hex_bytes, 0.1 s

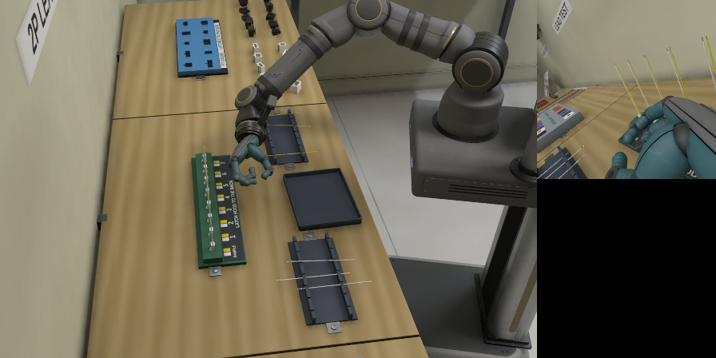R -16 760 930, 55 32 -77, -82 2 -58, 6, tips 15 26 91, 15 53 92, 6 37 62. Base. Camera 1647, 0 63 78, 100 0 0

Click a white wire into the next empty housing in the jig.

84D8228DF9066B4756ED1800800800800800800800800800800800800
